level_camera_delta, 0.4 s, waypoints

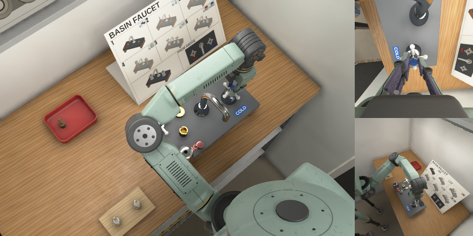R 235 1174 596, 0 100 0, -56 0 83, 21. Base. Camera 1328, 4 92 38, 100 -5 0

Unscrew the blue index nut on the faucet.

R499501500500398500490 B499500500
